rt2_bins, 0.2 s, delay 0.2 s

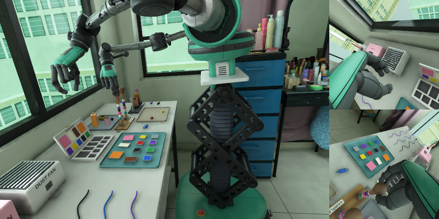R 484 81 194, -1 -2 -100, -44 90 -1, 27, tips 14 25 125, 24 67 126, 6 66 125, -10 41 66, -21 40 59. L 501 378 286, 1 0 -100, -50 -87 0, 24, tips 15 -27 125, 24 -67 126, 6 -67 125, -10 -40 66, -21 -39 60. Base. Camera 59 939 414, 20 -92 -34, -98 -18 -8

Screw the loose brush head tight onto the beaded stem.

0 127 128 128 128 126 61 230 128 130 127 128 126 127 128 127 128 128 128 127 129 128 127 128 128 128 128 128 128 189 128 128 128 128 128 128 128 128 128 128 128 128 128 128 128 128 128 128
